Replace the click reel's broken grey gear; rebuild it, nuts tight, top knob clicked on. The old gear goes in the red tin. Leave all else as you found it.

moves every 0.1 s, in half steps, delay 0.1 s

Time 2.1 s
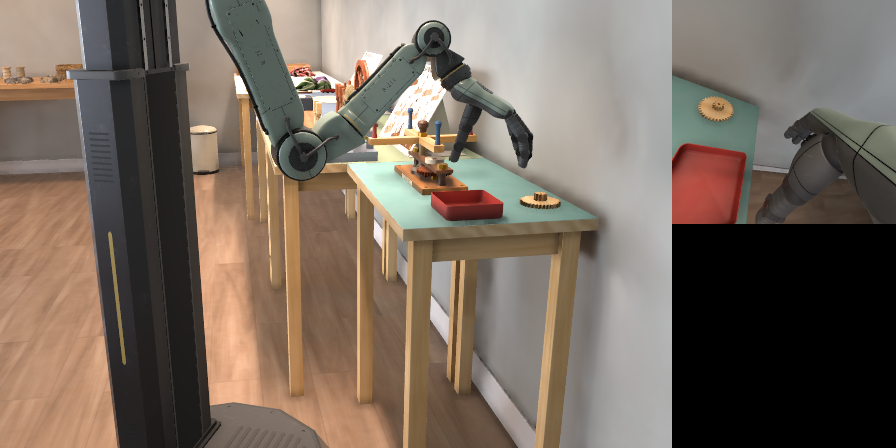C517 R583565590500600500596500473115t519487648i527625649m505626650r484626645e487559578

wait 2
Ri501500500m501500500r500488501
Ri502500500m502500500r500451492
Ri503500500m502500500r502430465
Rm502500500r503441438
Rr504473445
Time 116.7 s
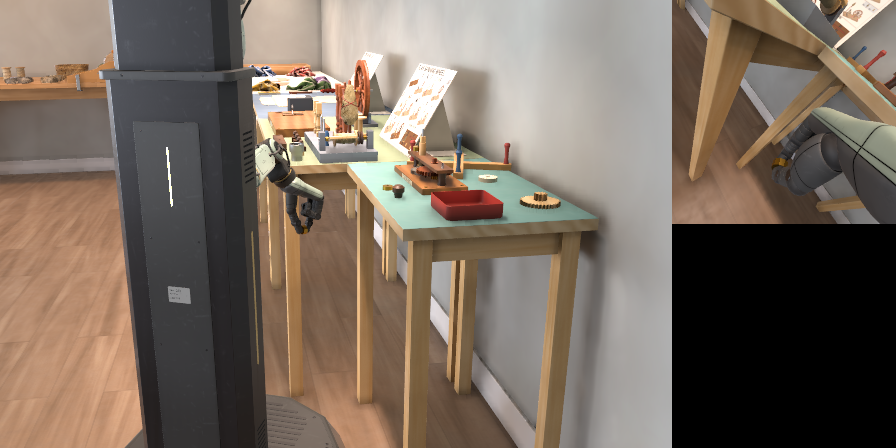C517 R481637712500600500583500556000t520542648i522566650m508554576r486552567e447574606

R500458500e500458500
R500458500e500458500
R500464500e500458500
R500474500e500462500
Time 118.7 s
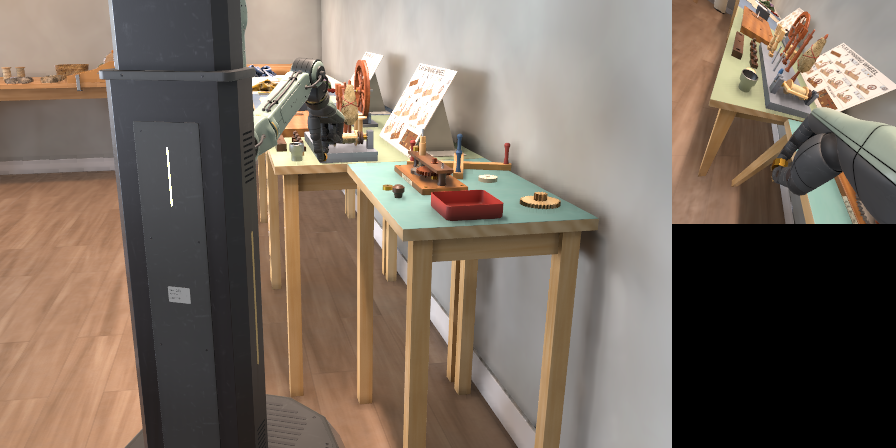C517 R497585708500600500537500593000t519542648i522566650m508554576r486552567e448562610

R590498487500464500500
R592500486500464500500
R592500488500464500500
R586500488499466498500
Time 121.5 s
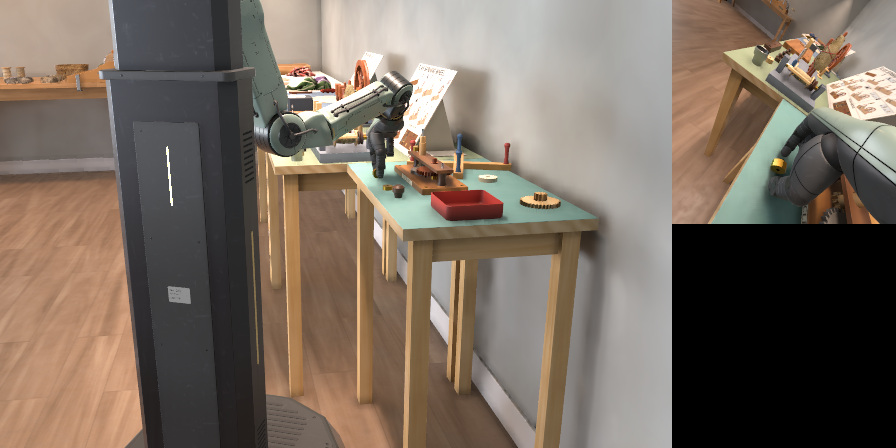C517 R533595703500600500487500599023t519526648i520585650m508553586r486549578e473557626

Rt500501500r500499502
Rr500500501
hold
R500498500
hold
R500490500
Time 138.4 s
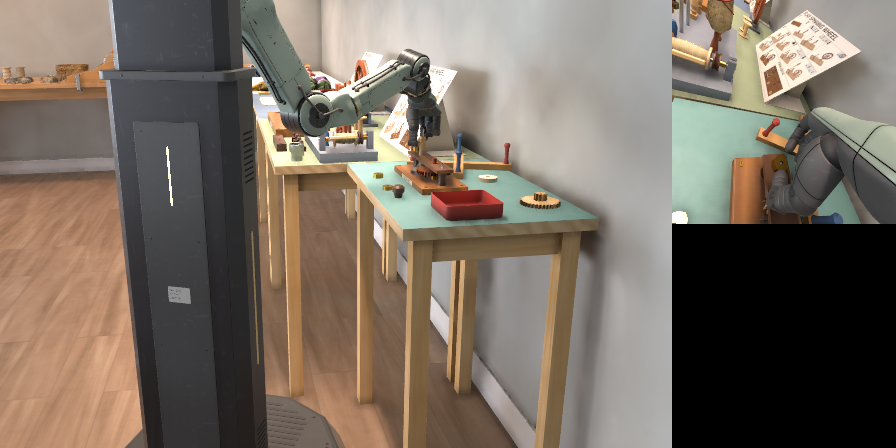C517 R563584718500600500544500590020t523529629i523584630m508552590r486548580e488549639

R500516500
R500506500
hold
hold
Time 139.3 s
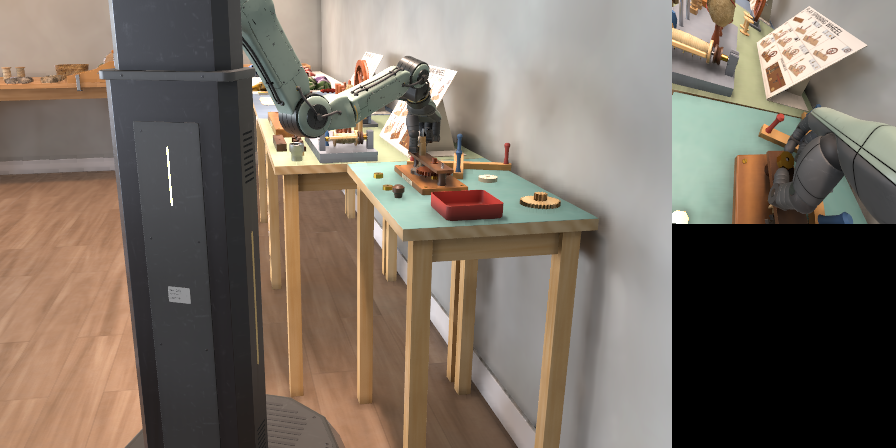C517 R563587718500600500544500590013t522533629i523579630m508552590r486548580e487549638

Rt500501500
Rt500499499i500499499
Rt501503498i501495497m500500497r500500497
Rt501508497i501491496m500500496r500500496
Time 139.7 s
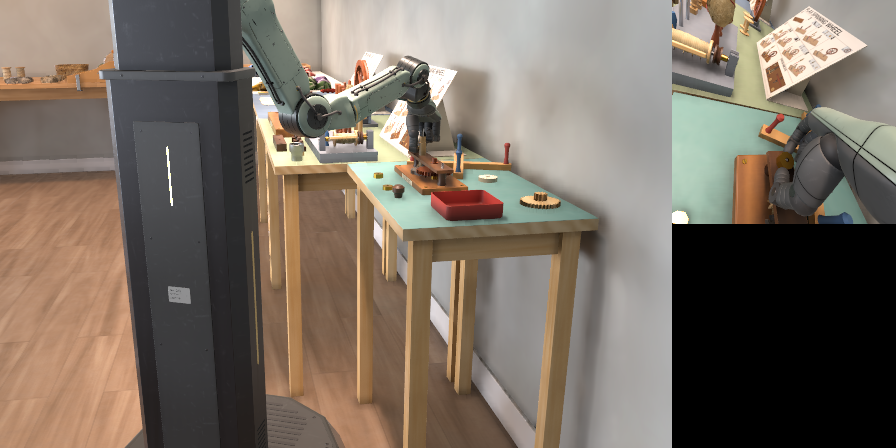C517 R563586718500600500544500590012t522533628i523577630m508552589r486548580e487549638

Rt501509497
Rt501510497i502489496m500500496r500500496
Rm500500496
Rm500500496r500500497
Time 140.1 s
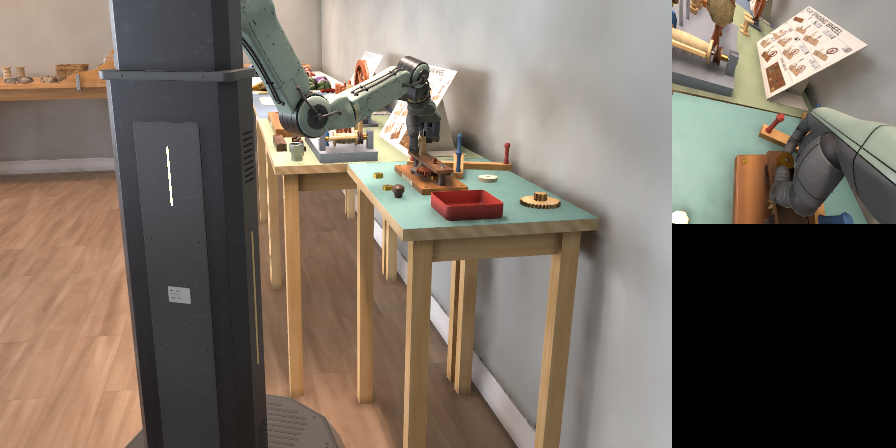C517 R563587718500600500544500590010t522535628i524575630m508552584r487549575e487549638

Rm500500496r500501497
Rm500500496r500501497
R500498500
R500496500m500501497r500501497
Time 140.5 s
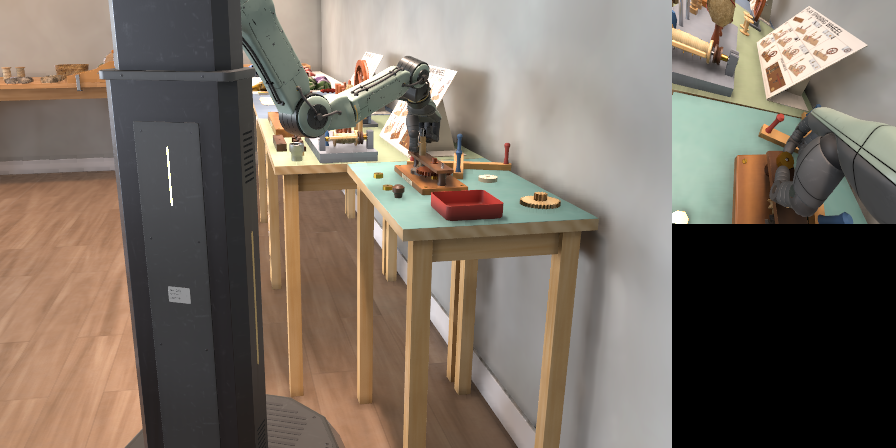C517 R563586718500600500544500590009t522536628i524575630m508552579r486549571e487549638

R500492500
R500486500
R500484500m500501499r500502499
R500484500
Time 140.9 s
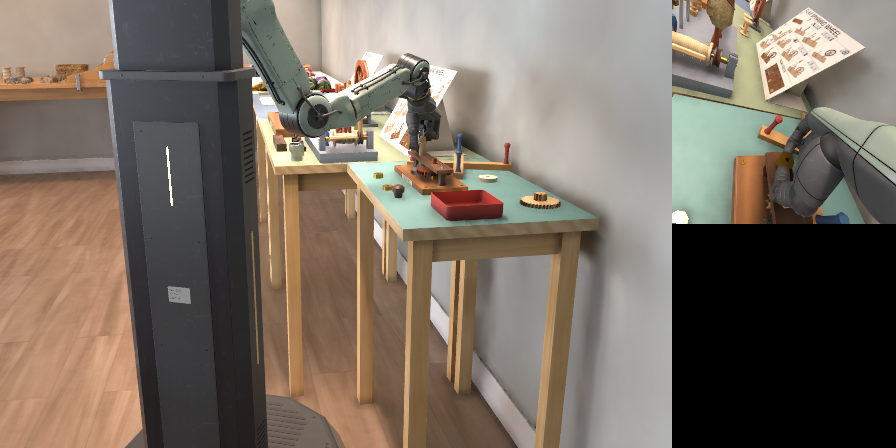C517 R563584718500600500544500590010t522536628i524575630m508554576r486551568e488549639

R500482500
R500474500
R498464501
R496454501
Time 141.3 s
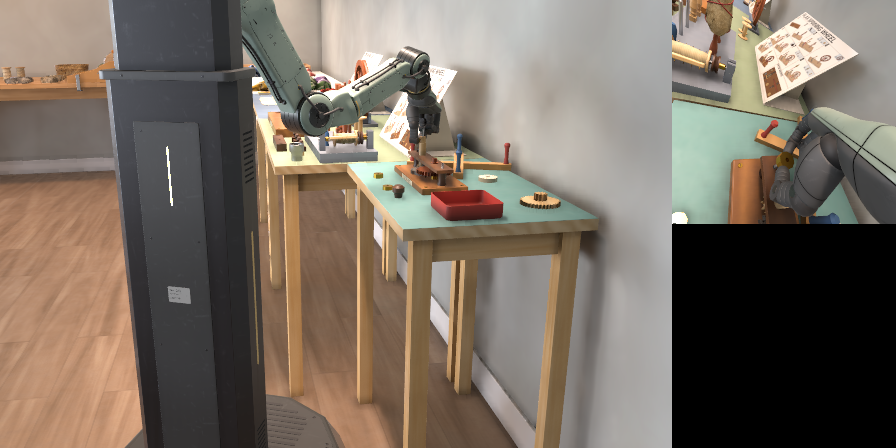C517 R563580718500600500544500590010t522536628i524575630m508554576r486552568e488548639

R490462503
R479482508
R467508514
R454530520
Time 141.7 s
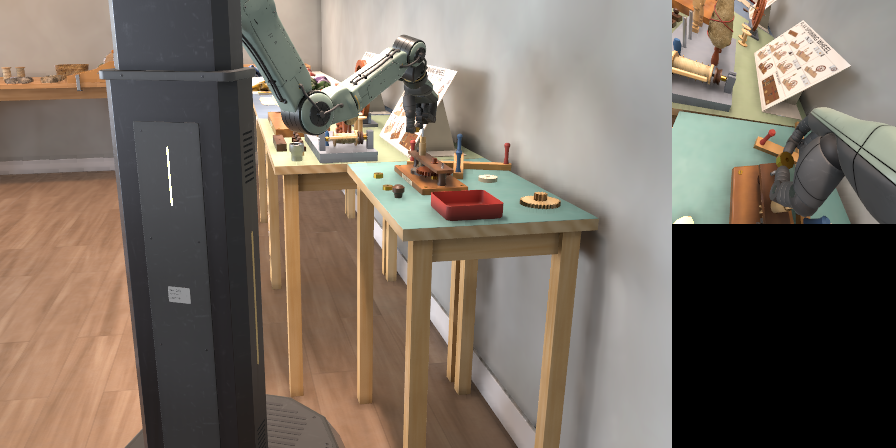C517 R558574720500600500544500590010t522536628i524575630m508554576r486552568e487548640

R442546523
R433552528
R429556529
R427556527
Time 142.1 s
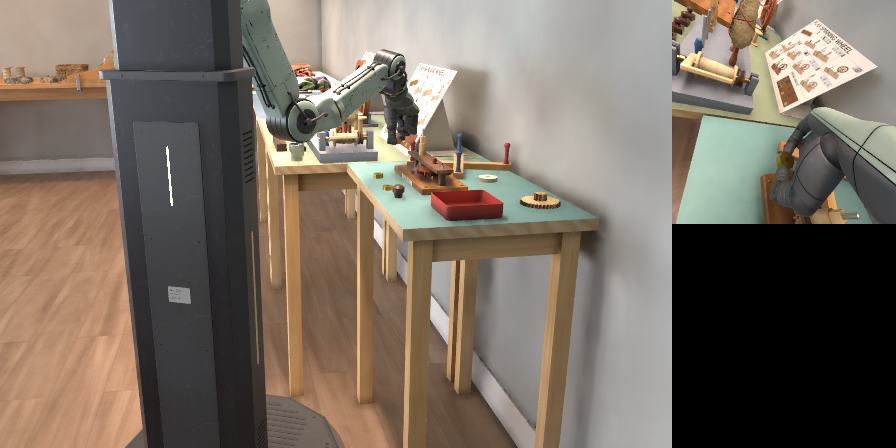C517 R546584725500600499544500590010t522536628i524575630m508554576r486552568e480552639

R431556526
R438550524502500499500
R453544518
R470538511
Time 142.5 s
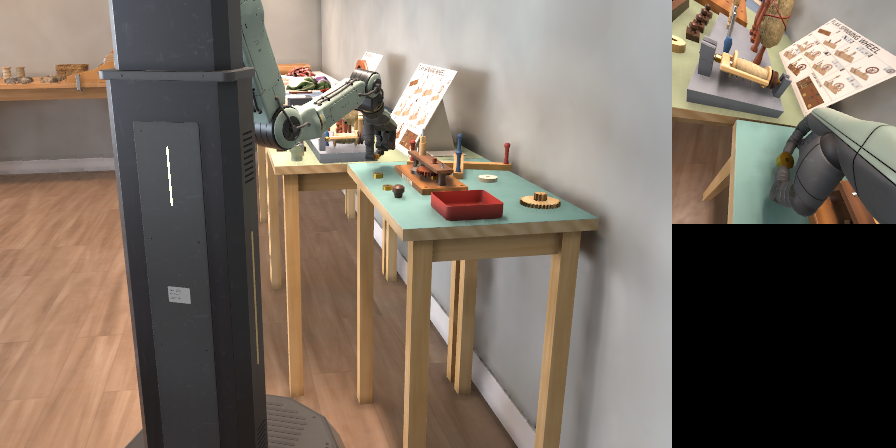C517 R532596730500600500544500590010t522536628i524575630m508554576r486552568e470555636

R487528506
R496520501
R500514500
hold
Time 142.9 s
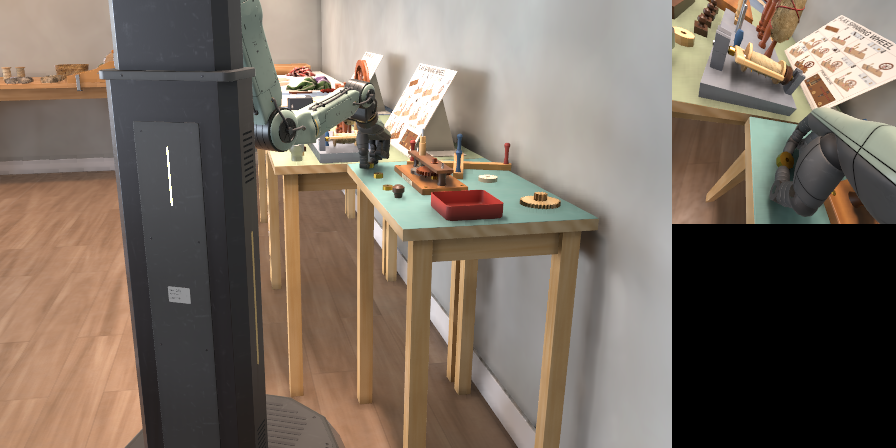C517 R529602732500600500544500590010t522535628i524575630m508554576r486552568e468556635

hold
Rt502507497i501492497
R500498500t500503499i500497499
Rt500499500i501500500
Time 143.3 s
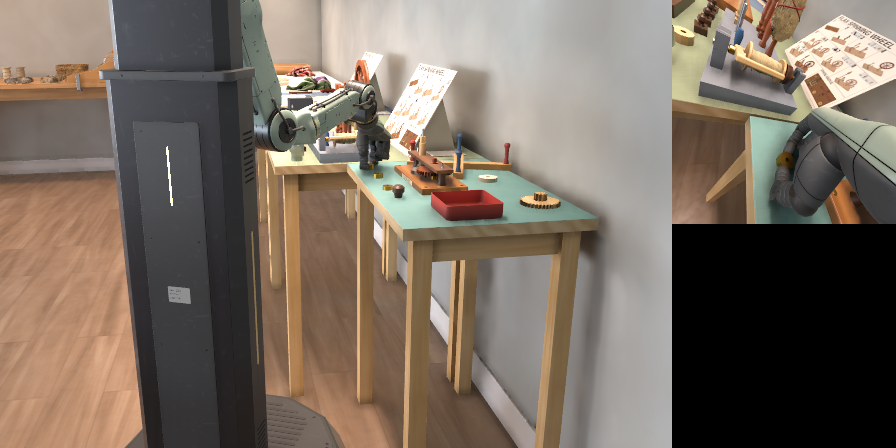C517 R529602732500600500544500590010t522535628i524576630m508554576r486552568e468556635

Ri500500499
Ri500500499
R500498500t500499499i500500499
R500494500t500497500i500502500
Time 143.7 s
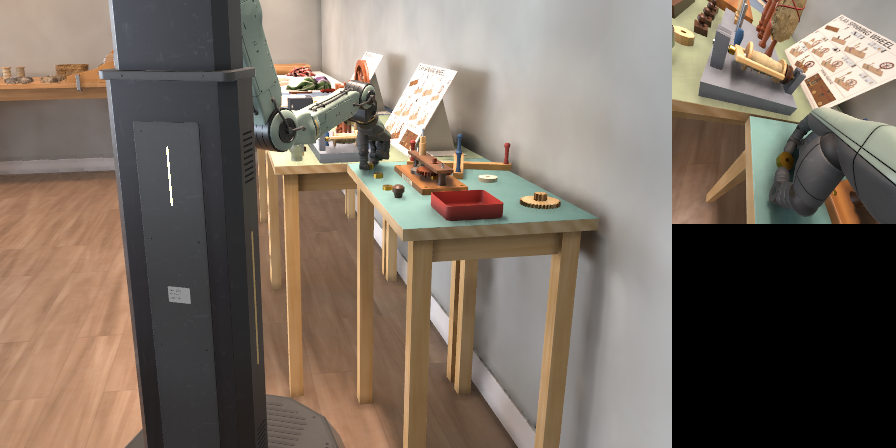C517 R529602732500600500544500590013t522534629i524577630m508554576r486552568e468556635

R500490500t500492501i499507500m500499504r500498503
R500484500t500493500i499508500m500500507r500497507
R500482500t500497500i499505500m500500507r500497508
R500480500t500501499m500500507r500499507
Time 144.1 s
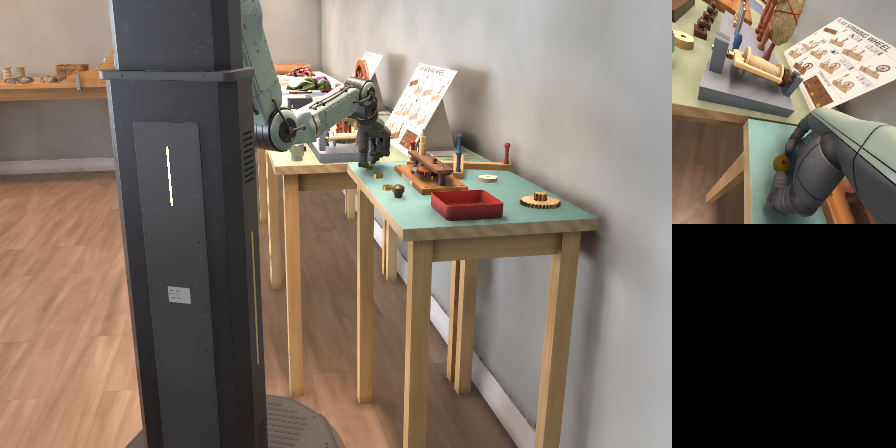C517 R529598732500600500544500590024t522526629i523585630m508554582r487549574e468556635

R500480500t500502500i500499500m500499506r500499505
R500484500m500499505
R500488500r500500502
R500492500
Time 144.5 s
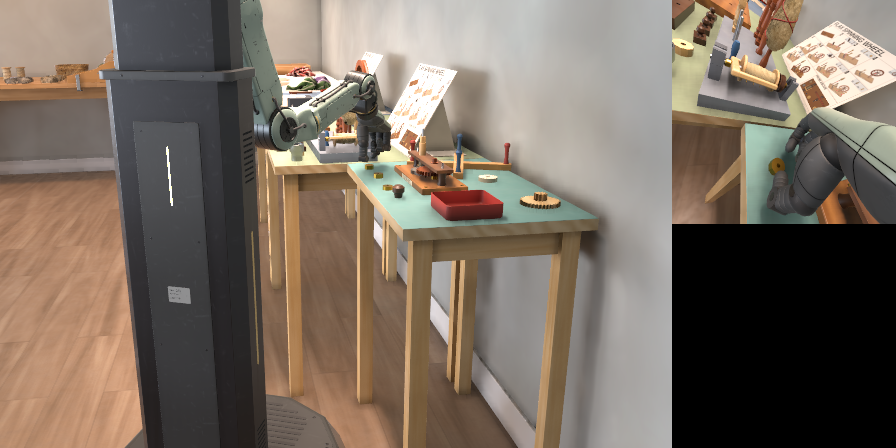C517 R529595732500600500544500590021t522528629i523584630m508553589r487548579e468556636

Rm500500501
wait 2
Rt501499501i500501503m500500501
Rt501493509i500510512m499501513
Rt501479519i501525519m498514538
Rt501468518i506534515m499548555
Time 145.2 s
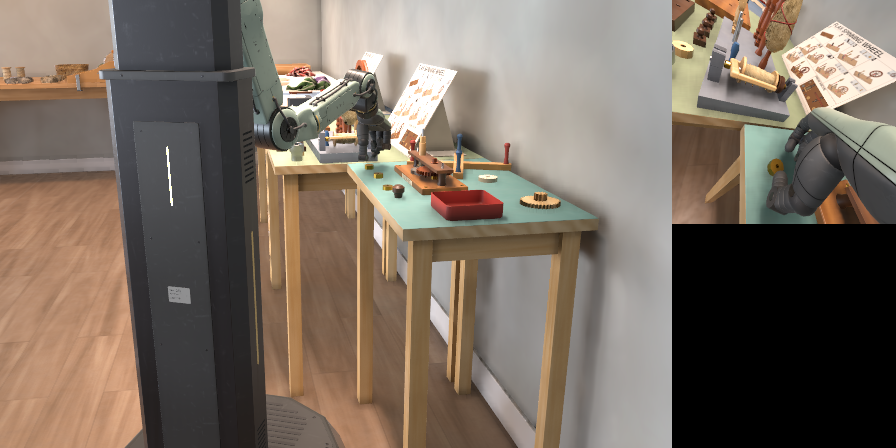C517 R529595732500600500544500590024t523527631i522587635m508552593r487549580e469556636

Rt500468509i506528506m501564543
Rt497481501i507514500m502556520
Rt496491498i504505499m502531503
hold
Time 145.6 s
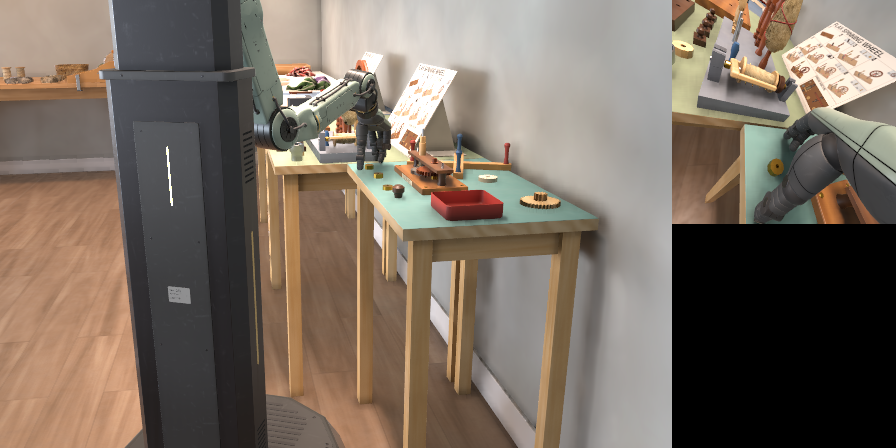C517 R529595732500600500544500590109t522490649i529624649m507614650r487549580e469556636

Rt499498499
R503494495498502501500t500506501i500498501m500495500
R509484489498508501500t500510501i500495500m500491500
R519472480500514500500t500513501i500491500m500489500
